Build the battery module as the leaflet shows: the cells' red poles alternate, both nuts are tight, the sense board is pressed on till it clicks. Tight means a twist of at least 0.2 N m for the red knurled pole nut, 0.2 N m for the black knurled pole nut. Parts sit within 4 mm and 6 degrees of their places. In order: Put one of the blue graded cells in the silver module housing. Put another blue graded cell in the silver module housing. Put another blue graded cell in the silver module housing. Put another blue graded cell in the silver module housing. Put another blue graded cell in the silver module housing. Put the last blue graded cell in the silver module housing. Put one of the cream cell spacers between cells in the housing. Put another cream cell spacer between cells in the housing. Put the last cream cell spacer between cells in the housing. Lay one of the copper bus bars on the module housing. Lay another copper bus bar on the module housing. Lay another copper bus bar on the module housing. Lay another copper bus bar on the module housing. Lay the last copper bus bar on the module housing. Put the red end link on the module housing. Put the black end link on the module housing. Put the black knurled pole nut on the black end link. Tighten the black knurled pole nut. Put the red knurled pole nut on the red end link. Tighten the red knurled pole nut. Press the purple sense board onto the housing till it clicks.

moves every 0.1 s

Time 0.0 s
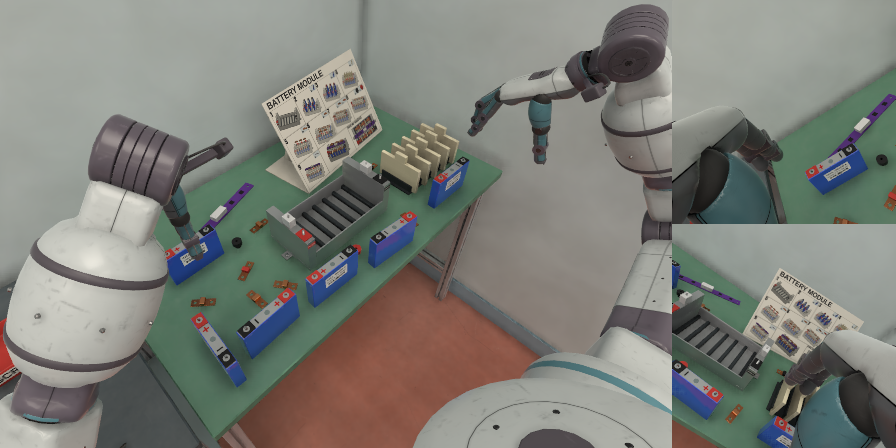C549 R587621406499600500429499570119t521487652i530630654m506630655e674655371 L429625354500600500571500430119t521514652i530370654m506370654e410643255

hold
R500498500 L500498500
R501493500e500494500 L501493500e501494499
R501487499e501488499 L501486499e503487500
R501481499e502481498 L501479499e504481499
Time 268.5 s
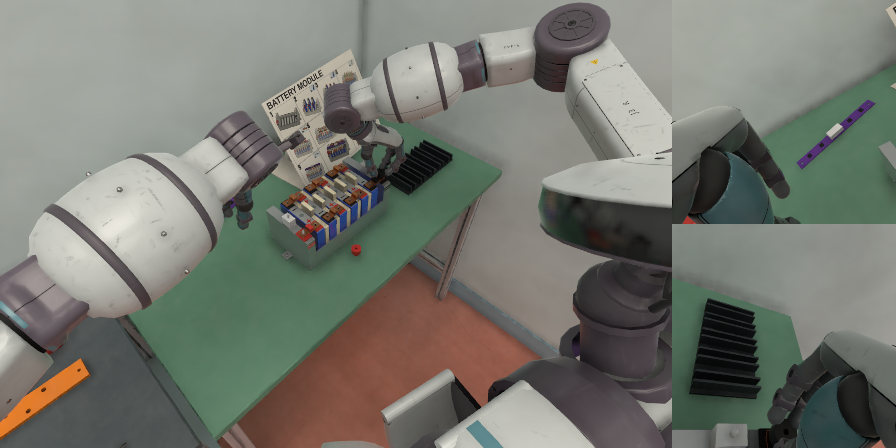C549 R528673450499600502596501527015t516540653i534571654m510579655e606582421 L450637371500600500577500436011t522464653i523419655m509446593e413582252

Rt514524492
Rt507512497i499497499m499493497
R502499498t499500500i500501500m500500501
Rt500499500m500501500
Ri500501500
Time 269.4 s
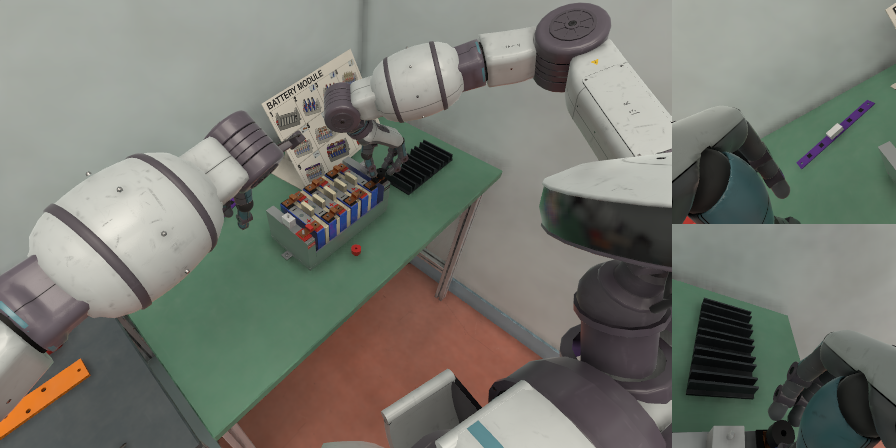C549 R529673450500600501597500526026t516535653i535577654m510584655e606582421 L450637371500600500577500436011t522464653i523419655m509446593e413582252

Rt506495500i499511500m500503500
Rt504498500i499505500m499500500
Rt502500500i499500500m499498500
hold
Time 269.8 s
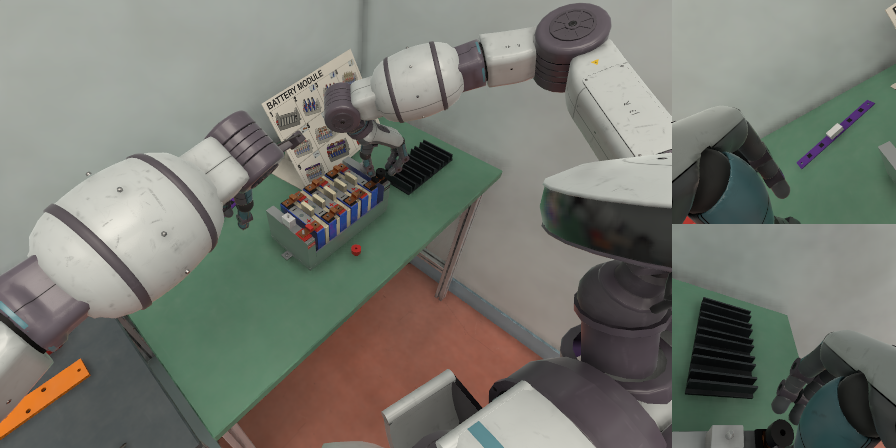C549 R529673449500600501597500526033t521531653i534584654m509585655e606582421 L450637371500600500577500436011t522464653i523419655m509446593e413582252

R500493500500499500500 L497499496
R500481499500498500500 L491497487e500502483
R499476496500492500500t500501500 L483495476e500507469
R496481491500481500500 L476493467e500514456
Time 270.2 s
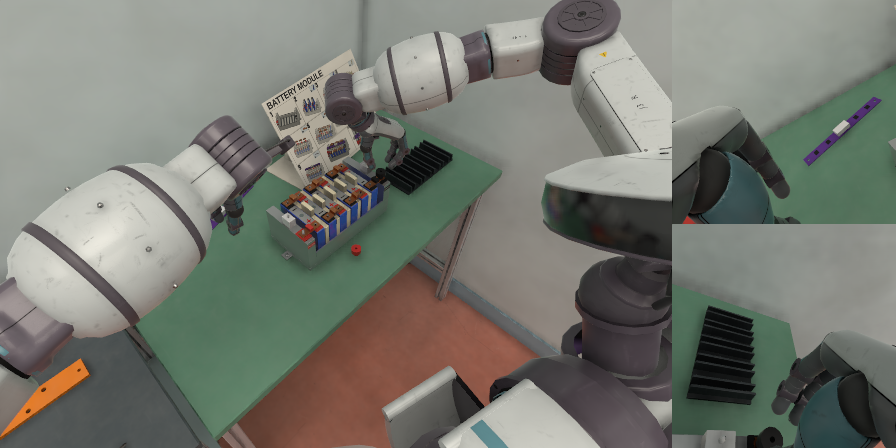C549 R529666449499600501594500534032t521532653i533584654m509584655e607578420 L445635365500600500577500436011t522464653i523419655m509446593e413583246

R495492487500473500500 L472493461e502520450
R494496487500469500500 L470491459e505521448
R495500487500469500500 L470491460e507522449
R496501488500469500500 L470492460
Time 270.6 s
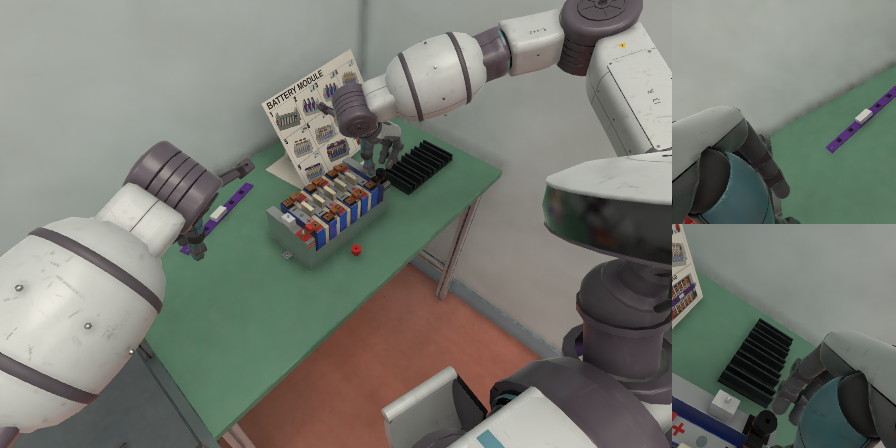C549 R526665443500600501571500571031t521532653i533584654m509584655e613573419 L433632348500600501577500436011t522464653i523419655m509446593e415592224

R496502487499469501500 L471492460
R496501487499469501500e523495499 L470492459
R495501487499470501500e522493498 L471492460
R495500487500470501500 L472492462
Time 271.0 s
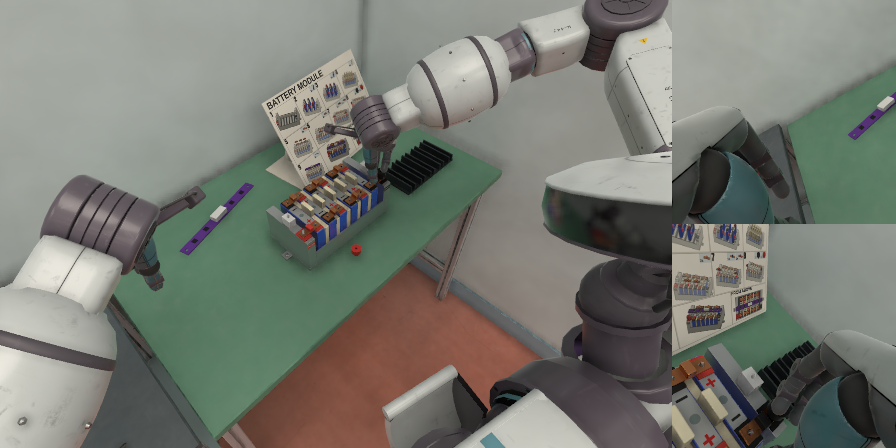C549 R524665438500600500533500594031t521533653i533584654m509584655e621571419 L421628331500600501576500436011t522464653i523419655m509446593e420603205

R495500487500469501500 L476493468
R496501488500469501500e527501499 L482496477
R495501488499469501500e528502499 L490497487
R495501488499469501500e527501498 L496499495
